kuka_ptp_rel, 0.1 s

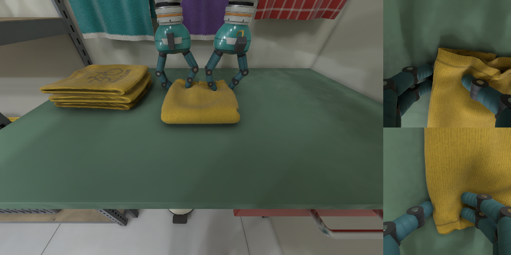R joints 89 33 -81 61 94 -77 -47, 571 -95 879, 0 5 -100, -3 100 5, 35, tips 0 -27 145, 12 26 146, -12 26 147. L joints 93 23 -86 48 -81 76 -47, 579 40 878, -1 -6 -100, 0 -100 6, 36, tips 0 28 145, 12 -26 146, -12 -26 146. Torso joints 484. Base. Head 0 42. Camera 191 0 1047, 74 0 -67, 0 -100 0

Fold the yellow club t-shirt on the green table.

R: PTP_REL {A1 0.06, A2 -0.38, A3 0.04, A4 -0.44, A5 -0.02, A6 -0.05, A7 -0.06}
R: GRIP(27.0)
R: SET_thumb({thumb_x 0.0, thumb_y 2.3, thumb_z 0.0})
R: SET_index({index_x 0.0, index_y -1.4, index_z 0.3})
R: SET_middle({middle_x 0.0, middle_y -2.0, middle_z -0.1})
L: PTP_REL {A1 0.05, A2 -0.24, A3 0.01, A4 -0.19, A5 0.00, A6 0.01, A7 0.06}
L: GRIP(29.3)
L: SET_thumb({thumb_x 0.0, thumb_y -1.3, thumb_z 0.0})
L: SET_index({index_x 0.0, index_y 1.2, index_z -0.1})
L: SET_middle({middle_x 0.0, middle_y 1.6, middle_z 0.0})
